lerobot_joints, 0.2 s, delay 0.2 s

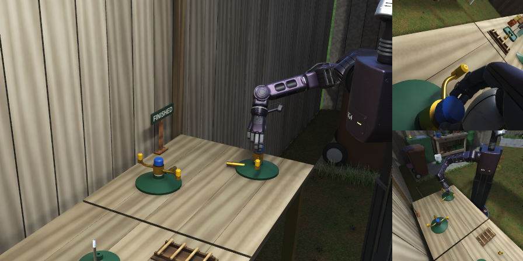R joints -40 68 23 99 108 -65 -83, 294 -386 103, 0 0 -100, 34 94 0, 31, tips 13 19 104, 20 63 105, 5 62 105, -8 34 55, -18 33 49. Torso joints 787. Base. Camera 780 1234 849, -14 -91 -38, -99 13 3
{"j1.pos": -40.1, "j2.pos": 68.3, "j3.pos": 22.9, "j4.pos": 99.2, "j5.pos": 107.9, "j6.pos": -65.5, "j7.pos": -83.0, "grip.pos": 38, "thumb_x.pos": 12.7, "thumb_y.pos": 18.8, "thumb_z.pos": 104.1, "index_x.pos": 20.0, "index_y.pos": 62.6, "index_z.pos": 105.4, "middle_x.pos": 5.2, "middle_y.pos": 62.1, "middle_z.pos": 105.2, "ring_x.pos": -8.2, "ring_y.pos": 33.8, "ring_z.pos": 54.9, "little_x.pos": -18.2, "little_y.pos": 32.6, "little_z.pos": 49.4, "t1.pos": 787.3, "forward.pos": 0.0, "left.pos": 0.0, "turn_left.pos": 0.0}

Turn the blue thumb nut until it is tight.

{"j1.pos": -50.8, "j2.pos": 55.5, "j3.pos": 34.5, "j4.pos": 114.4, "j5.pos": 81.8, "j6.pos": -48.6, "j7.pos": -35.3, "grip.pos": 15, "thumb_x.pos": 14.0, "thumb_y.pos": 36.0, "thumb_z.pos": 100.1, "index_x.pos": 19.1, "index_y.pos": 53.7, "index_z.pos": 103.5, "middle_x.pos": 5.2, "middle_y.pos": 54.0, "middle_z.pos": 103.0, "ring_x.pos": -8.2, "ring_y.pos": 33.8, "ring_z.pos": 51.8, "little_x.pos": -17.2, "little_y.pos": 32.6, "little_z.pos": 48.4, "t1.pos": 788.6, "forward.pos": 0.1, "left.pos": 0.1, "turn_left.pos": 0.0}
